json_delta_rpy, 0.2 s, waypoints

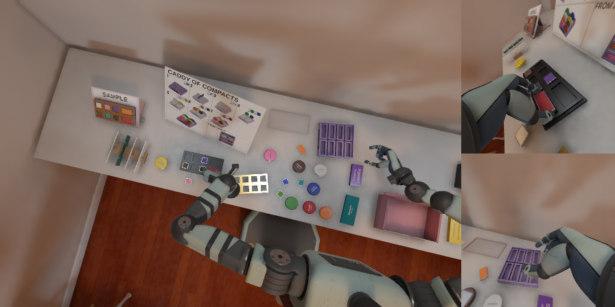R 507 -93 235, 10 66 -75, 99 -16 -1, 28, tips 13 11 104, 13 68 105, 5 36 63, -8 34 55. L 327 486 31, 27 0 -96, 0 -100 0, 28, tips 13 -12 104, 13 -66 105, 5 -38 52, -9 -36 47. Base. Camera 278 388 1239, 12 3 -99, 22 -98 -1

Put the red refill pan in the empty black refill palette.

{"right": {"position": {"x": 0.0, "y": -0.2, "z": 0.0}, "rotation": {"roll": -0.3, "pitch": -0.3, "yaw": 0.8}, "thumb": {"thumb_x": -0.2, "thumb_y": 0.1, "thumb_z": 0.0}, "index": {"index_x": 0.0, "index_y": -0.3, "index_z": 0.0}, "middle": {"middle_x": 0.0, "middle_y": 0.0, "middle_z": 0.1}, "ring": {"ring_x": 0.0, "ring_y": 0.0, "ring_z": 0.1}}, "left": {"position": {"x": -0.3, "y": -1.2, "z": -3.5}, "rotation": {"roll": -0.1, "pitch": 0.1, "yaw": 0.1}, "grip": 0.16, "thumb": {"thumb_x": 2.1, "thumb_y": -29.0, "thumb_z": -7.5}, "index": {"index_x": 2.4, "index_y": 28.0, "index_z": -7.5}, "middle": {"middle_x": 0.0, "middle_y": 0.6, "middle_z": 0.3}, "ring": {"ring_x": 0.0, "ring_y": 0.7, "ring_z": 0.2}}, "base": {"forward": 0.3, "left": -0.6, "turn_left": 0.0}}
